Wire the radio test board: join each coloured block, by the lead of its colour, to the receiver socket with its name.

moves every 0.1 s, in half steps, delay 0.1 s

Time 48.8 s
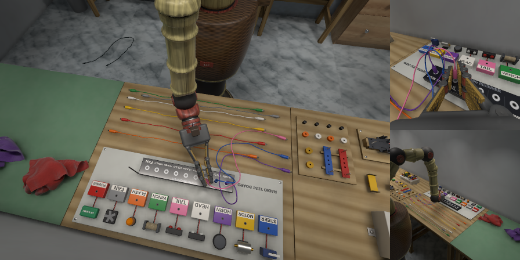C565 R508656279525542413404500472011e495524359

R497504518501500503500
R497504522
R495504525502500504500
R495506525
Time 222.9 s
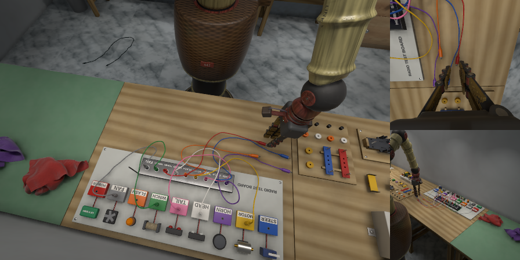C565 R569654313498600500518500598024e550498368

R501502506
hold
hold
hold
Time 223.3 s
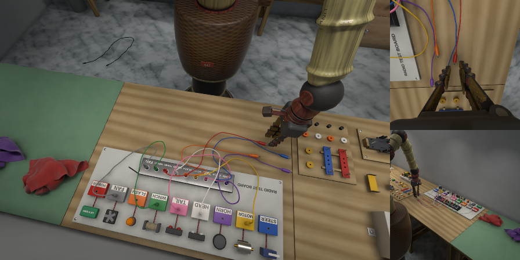C565 R570656314500600500519500598024e550498368

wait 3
R488508506498508499496
R478520511498516499500
R463536518500524500500
R461542517500528500500
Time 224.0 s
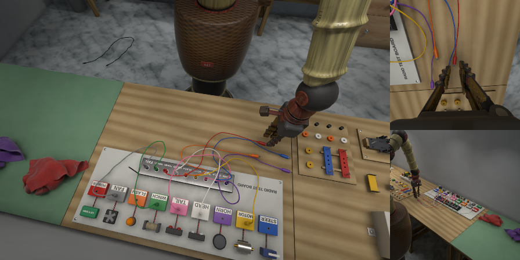C565 R568658315500600500524500597024e549499367

R471540514500520500500
R485526507500510500500
R497512505
R498504503
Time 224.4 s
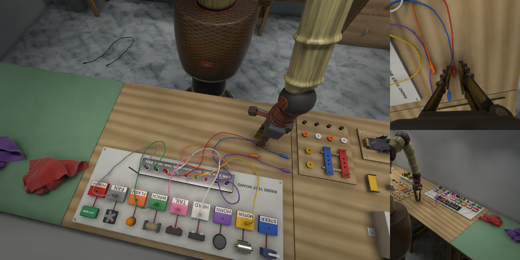C565 R563666317500600501537499593020e547504364

R498504503
R498506503
R497506505500500500500
R498506506500500500480
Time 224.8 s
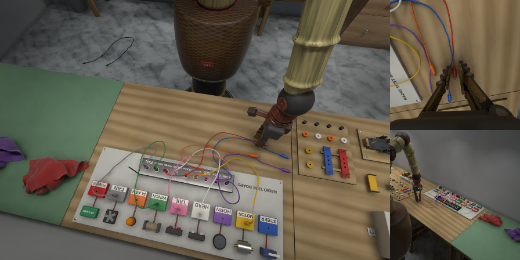C565 R563667317500600500538500593020e547505363

hold
hold
hold
hold
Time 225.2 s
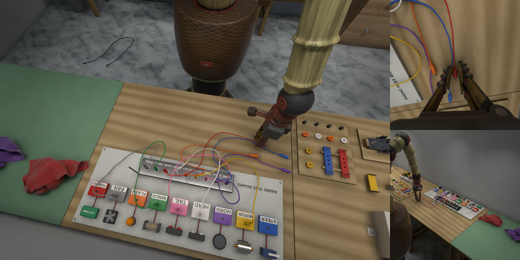C565 R563667316500600499538501593014e547504363

hold
hold
hold
hold
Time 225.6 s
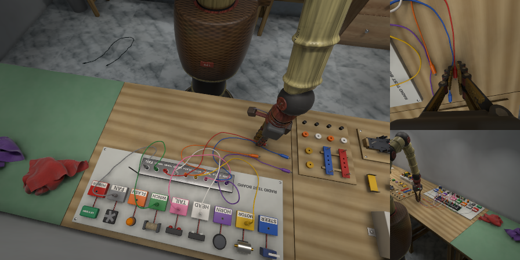C565 R563667316500600499538501593011e547505363

hold
R497492508
R493476507
R478454500503500502500
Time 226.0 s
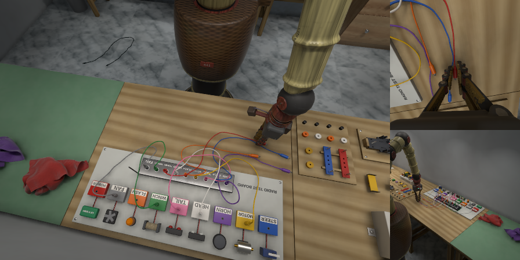C565 R562667317500600500538500593011e547504364

R460436492503498507500
R433434485505498511500
R412440480506498516500
R392454477509498523500
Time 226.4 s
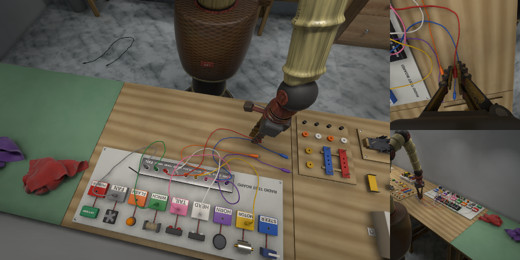C565 R553655315495600502537500593011e543497367

R381462471509496526500
R374468471510496528500
R371468472510496528500
R373468473508496530500
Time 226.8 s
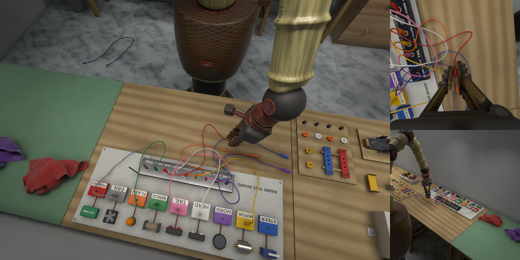C565 R530648309479597508535499594011e535496366

R373466473508494530500
R374466471508494530500
R373468473510496528500
R374468471508496527500
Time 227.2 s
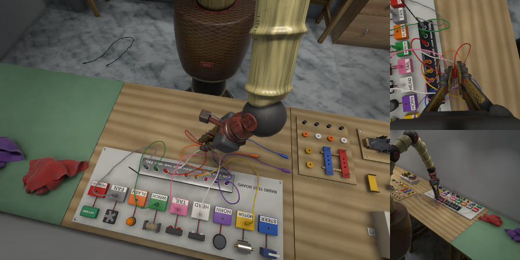C565 R505643303461591513532499595011e527498362

R371468472507496529500
R373470473507494529500
R373474473507494529500
R374480471506494526500
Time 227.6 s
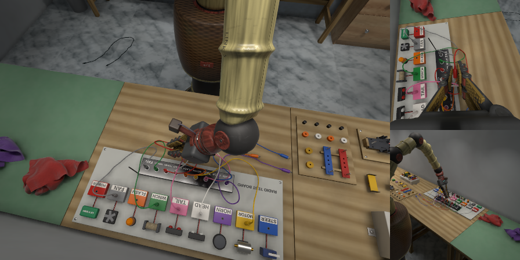C565 R480637297445582517529499596011e519502358

R372488470506494526500
R372498470506494523500
R372504470504492522500
R371508472502492521500
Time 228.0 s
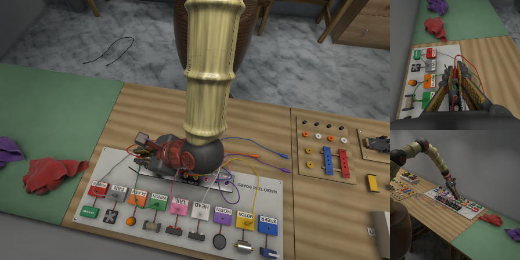C565 R455636291433572519526499596011e510511354

R371508472502492521500
R376510472502492521500
R380510470504490519500
R396516467502488518500
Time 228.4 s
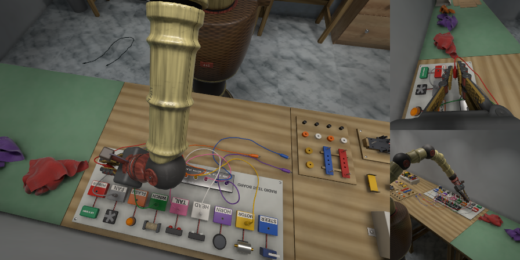C565 R430638285423561517522500598011e500522349

R417524465501484516500
R447534461501480513500
R470540460500476510500
R487540459499476509500
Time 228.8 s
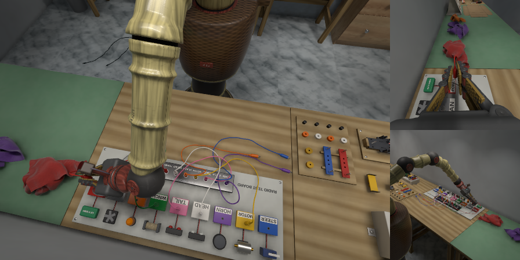C565 R414644277416554510512499599011e493534347

R493538464500478507500
R498528474499484504500
R499518484499490502500
R500506493
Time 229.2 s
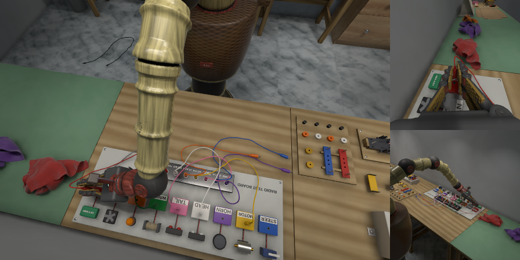C565 R413651270413550500500500600011e492542345

hold
R502496501500498500500
R501498503
hold
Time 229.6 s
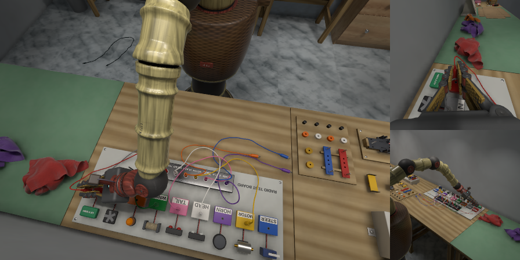C565 R413651270414550498498500600011e492543345

hold
hold
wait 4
R502506504
R502516504
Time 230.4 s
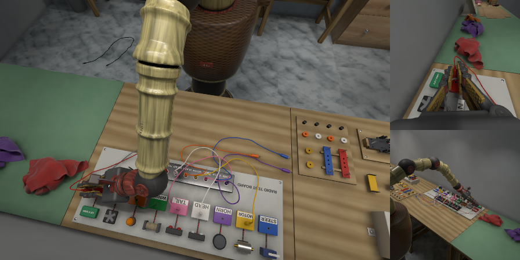C565 R413652270414550498498500600011e492543345

R502520504
R502514501
R503510502
R505506503
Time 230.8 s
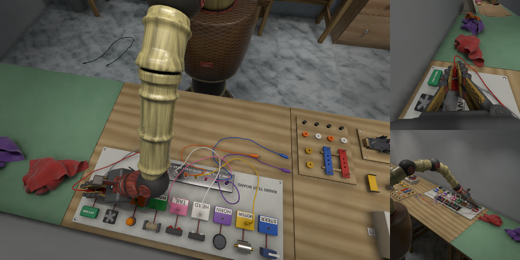C565 R413656270413550498498500600011e492546344

R508506503
R512504504
R518504503501500498500
R522504503
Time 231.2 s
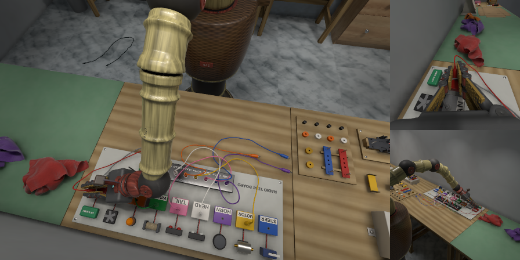C565 R413656270413549498498500600011e492548344

R523504501502500497500
R523506501
R516506501
hold
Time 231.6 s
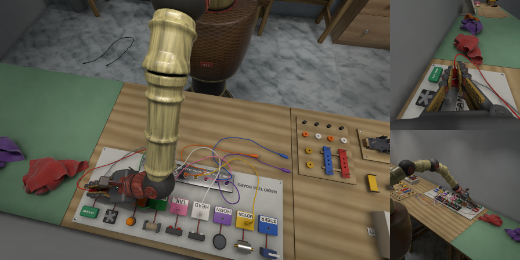C565 R416656270413549499498498600011e494548344

hold
hold
hold
R501512503501498498500
R499518504
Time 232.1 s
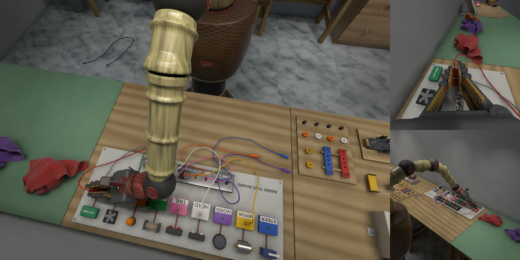C565 R417656270413549499498498600011e494548343

R499526504
R502530504
R499530504
R498526503
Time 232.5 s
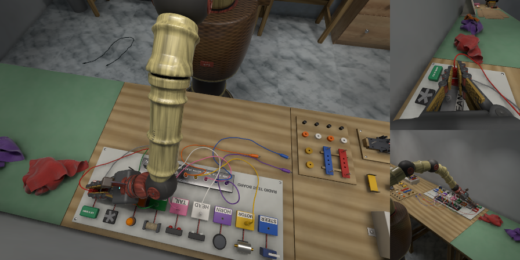C565 R417657270412548499498498600012e494550343

R499522504
R502520504
hold
R499520504
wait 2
R501506503
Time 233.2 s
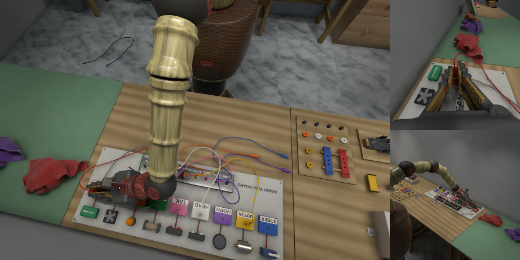C565 R416657270412548500498498600011e494551343

R501496503
R501494503
R501492503
hold
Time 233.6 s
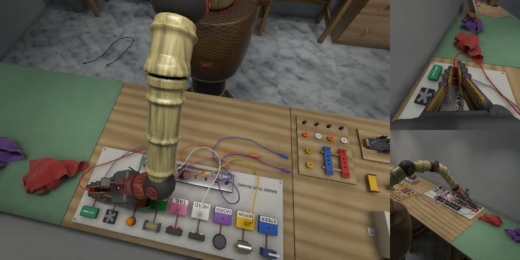C565 R416657270413550499498497600011e494549343

hold
R501494503
R501496503498500499510
R501496503498500499506e498510489
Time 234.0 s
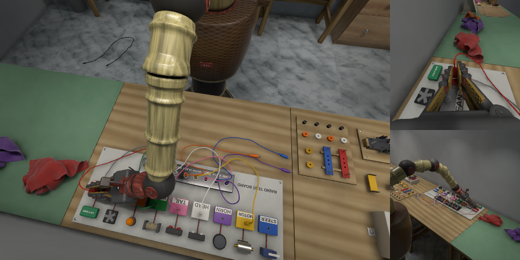C565 R416657270413550499498498600011e494548344

Re498512489
Re501512488
R501496503
R498484503
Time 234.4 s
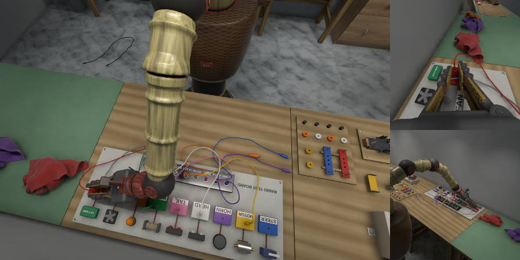C565 R416657270414550499498498600017e494548344

R497472505
R497474505
R499488504
Re499514487
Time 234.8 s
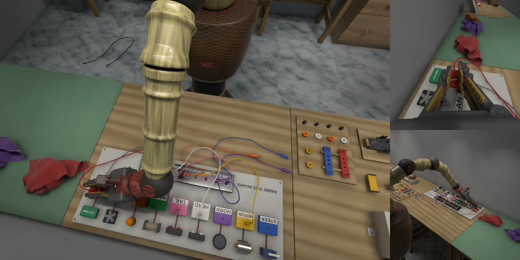C565 R416654270414550499497498600017e494544344

hold
hold
R501496503500500500483
hold
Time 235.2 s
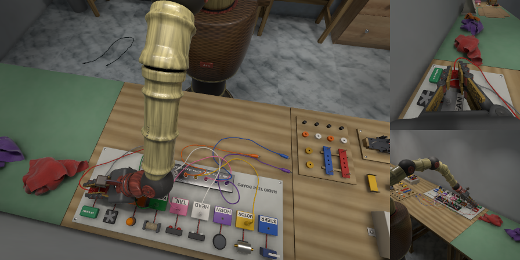C565 R416654270414550499498498600017e493544344

hold
hold
hold
hold
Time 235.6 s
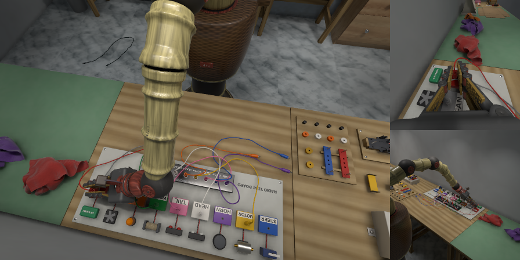C565 R416654270414550499498498600010e493544344

hold
hold
hold
hold
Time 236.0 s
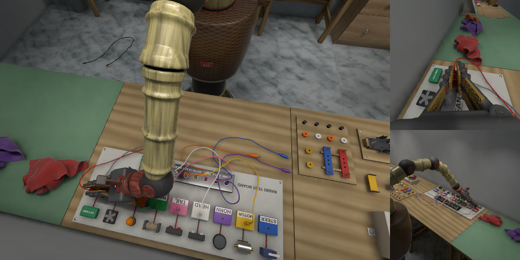C565 R416654270414550499498498600008e493544344

R502508501
R502518501
R502530501
R502540501
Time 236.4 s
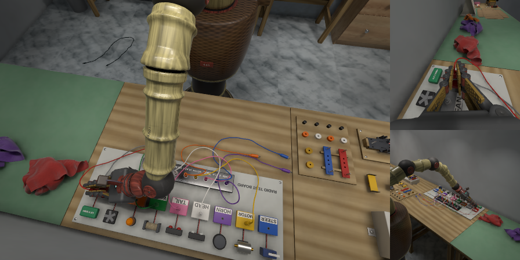C565 R416654270413549499498498600008e494546344

R502542501
hold
hold
R505534503499498494500
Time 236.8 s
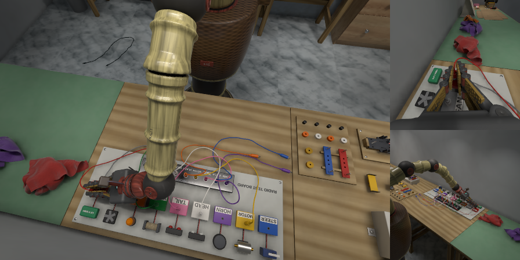C565 R416655270412548500499498600008e494549343

hold
hold
R502514504
R501496503
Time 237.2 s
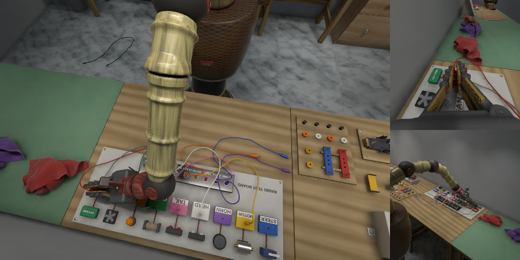C565 R416655270412547500499497600008e494550343

R501494503
R501492503
hold
hold
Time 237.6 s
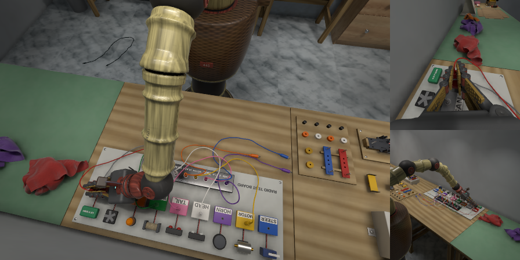C565 R415655270413550500498497600008e493546343

R503494502497500501510
hold
R503496499
hold
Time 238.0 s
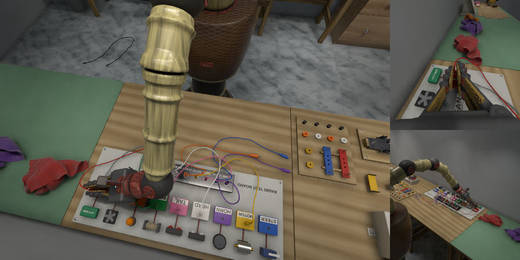C565 R415655270413549500498497600008e493546344

hold
hold
hold
hold
